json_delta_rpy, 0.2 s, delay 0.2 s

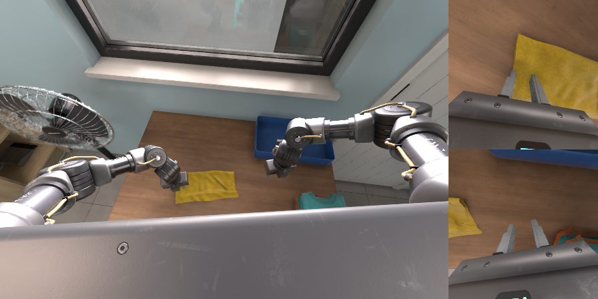R 388 -237 101, -1 1 -100, 13 -99 -1, 33. L 383 193 14, 0 0 -100, 11 -99 0, 29. Base. Camera 115 -4 855, 48 -3 -88, -6 -100 0

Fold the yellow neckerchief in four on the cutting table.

{"left": {"position": {"x": 0.0, "y": -0.1, "z": 0.8}, "rotation": {"roll": 0.3, "pitch": 0.0, "yaw": -0.1}, "grip": 0.22}}
